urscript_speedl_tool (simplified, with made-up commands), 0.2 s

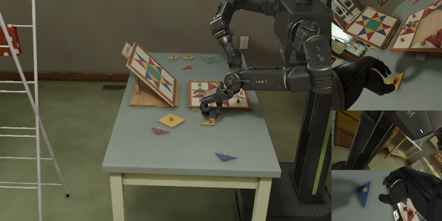R 318 740 1769, -1 100 -1, 62 0 -78, 24, tips 12 21 105, 20 58 105, 5 57 105, -8 34 55, -18 33 50. L 174 758 1348, 0 100 0, 83 0 -56, 25, tips 12 -21 104, 20 -58 105, 5 -58 105, -8 -33 55, -17 -33 50. Base. Camera 797, 0 48 88, 100 0 0

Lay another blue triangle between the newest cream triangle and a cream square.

right: speedl(in_tool([0.076, -0.023, 0.038, 0.02, 0.01, -0.33]), a=5)
right: rq_move(179)
right: set_thumb([0.000, 0.000, 0.000])
right: set_index([0.000, 0.000, 0.000])
right: set_middle([0.000, 0.000, 0.000])
right: set_ring([0.000, 0.000, 0.000])
right: set_little([0.000, 0.000, 0.000])
left: speedl(in_tool([0.000, 0.000, 0.000, 0.00, 0.00, 0.00]), a=5)
left: rq_move(177)
left: set_thumb([0.000, 0.000, 0.000])
left: set_index([0.000, 0.000, 0.000])
left: set_middle([0.000, 0.000, 0.000])
left: set_ring([0.000, 0.000, 0.000])
left: set_little([0.000, 0.000, 0.000])
set_base([0.000, 0.000, 0.00])
